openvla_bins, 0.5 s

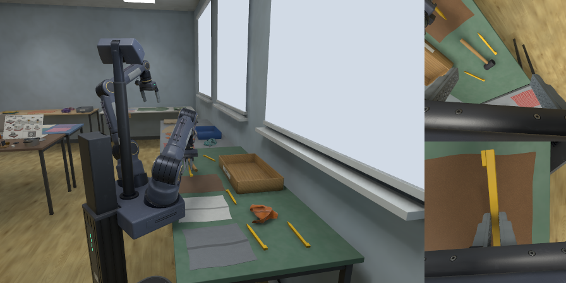R -146 172 1643, 5 100 1, -98 6 -18, 11. L -399 -271 1690, 14 87 47, -87 -12 48, 110. Base. Camera 688, 0 -97 -25

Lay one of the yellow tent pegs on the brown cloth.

125 128 130 128 128 128 0 128 128 128 128 128 128 255 128 128 128
